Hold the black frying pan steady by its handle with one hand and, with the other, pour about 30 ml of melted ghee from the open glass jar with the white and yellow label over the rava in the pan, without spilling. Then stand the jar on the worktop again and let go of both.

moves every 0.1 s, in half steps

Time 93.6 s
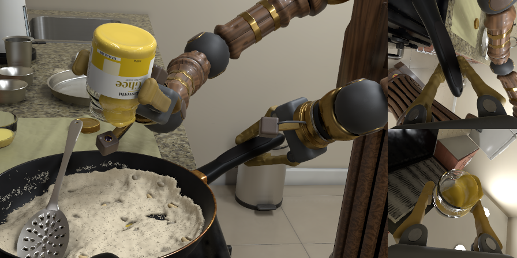C521 R479542396476453415589524461073e514561519 L526584445441557558458418538018e625514403

R505498506508520534500
R505496506510520535500
R505498504509518532500
R507496504508516528500
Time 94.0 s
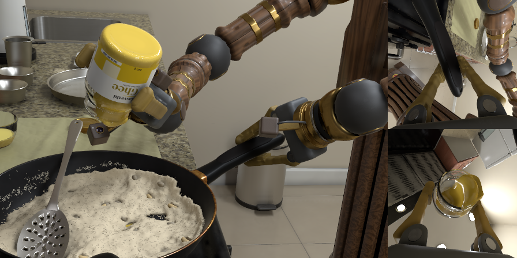C521 R479542396476453415577544454073e515562519 L526584445441557558458418538018e625514403

hold
R506496506501502503500
R507496504496494486500
R505498506493488475500
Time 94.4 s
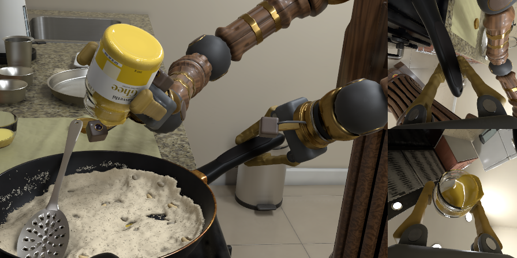C521 R479542396476453415576545454073e515562519 L526584445441557558458418538018e625514403

R505496504491484468500
R505496506490482465500
R505496506490480465500
R506498506490482465500
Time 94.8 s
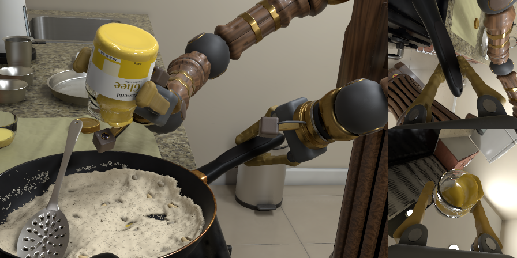C521 R479542396476453415588526460073e514561519 L526584445441557558458418538018e625514403

R506496506492484470500
R507496504494488479500
R505496504497496495500
R505498504503506509500
